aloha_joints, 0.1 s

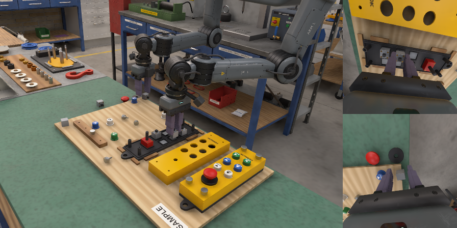R joints -9 3 -5 104 30 -95 -127, 376 -270 46, 1 0 -100, -98 -22 0, 41. L joints 10 -4 -22 85 3 -95 -65, 467 81 61, 1 0 -100, 99 10 1, 23. Torso joints 600. Base. Camera 986 750 565, -53 -71 -47, -81 58 5
[0.177, -0.063, -0.379, 1.481, 0.057, -1.663, -1.142, 0.24, -0.150, 0.061, -0.084, 1.812, 0.520, -1.664, -2.219, 0.43, 0.600, 0.000, 0.000, 0.000]

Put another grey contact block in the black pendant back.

[0.177, -0.064, -0.379, 1.472, 0.056, -1.654, -1.142, 0.02, -0.149, 0.045, -0.077, 1.769, 0.511, -1.619, -2.222, 0.01, 0.600, 0.000, 0.000, 0.000]
